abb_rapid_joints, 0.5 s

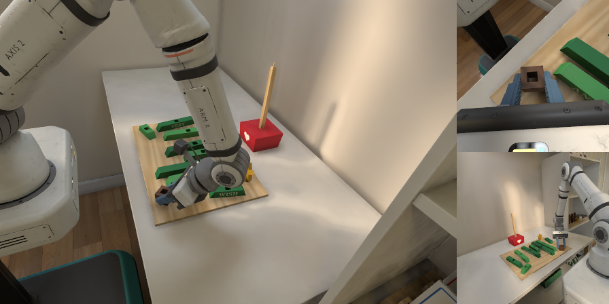R joints 27 43 116 15 65 7, 368 -98 28, -50 51 -71, 71 70 0, 33. Torso joints 481. Base. Camera 276 -553 529, 39 69 -61, 90 -43 9
MoveAbsJ [26.7,43.0,115.9,14.5,65.4,7.2], vmax, fine, tool0;
g_MoveTo 33.0;
Set_torso [480.6];
Set_base [0.0,0.0,0.0];

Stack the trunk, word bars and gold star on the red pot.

MoveAbsJ [25.9,33.6,114.5,17.3,75.0,12.7], vmax, fine, tool0;
g_MoveTo 0.0;
Set_base [-0.1,0.0,0.0];
